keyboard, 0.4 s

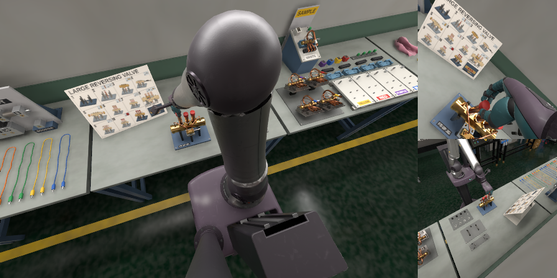R -146 587 442, 0 100 0, -46 0 89, 14, tips 16 31 124, 25 59 125, 7 61 125, -10 43 56, -22 42 51. Base. Camera 822, 0 89 46, 100 0 0

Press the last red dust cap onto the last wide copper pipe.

> d1 f7 w1 i2 l1 x14
